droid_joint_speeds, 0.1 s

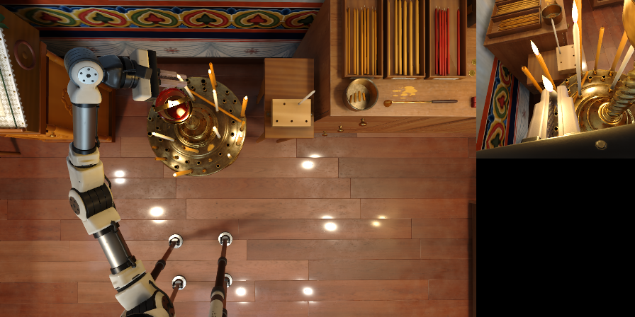R joints -29 86 47 63 73 94 48, 868 -113 452, 4 -78 -63, -100 -4 -1, 7. Torso joints 664. Base. Camera 658 -238 1173, 1 -2 -100, -4 -100 2

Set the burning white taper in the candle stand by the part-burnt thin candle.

[-0.01, 0.00, -0.01, 0.03, 0.00, 0.00, -0.02, 0.80, 0.000, 0.000, 0.000, 0.00]
